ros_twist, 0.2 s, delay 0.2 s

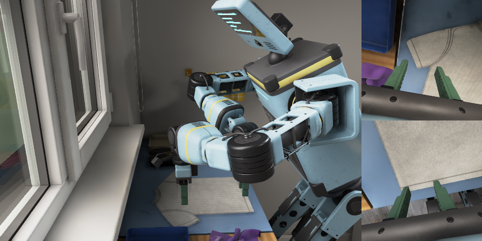R 244 115 822, 0 -1 -100, 0 -100 1, 45. L 457 209 857, -1 0 -100, 0 -100 0, 53. Base. Camera 474 1174 1416, -1 -95 -30, -100 2 -3

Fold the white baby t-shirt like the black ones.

right_twist: {linear: {x: -0.002, y: 0.000, z: 0.001}, angular: {x: 0.01, y: -0.02, z: 0.00}}
right_gripper: {position: 0.045}
left_twist: {linear: {x: -0.001, y: -0.001, z: -0.003}, angular: {x: 0.00, y: 0.00, z: 0.00}}
left_gripper: {position: 0.053}
cmd_vel: {linear: {x: 0.000, y: 0.000}, angular: {z: 0.00}}
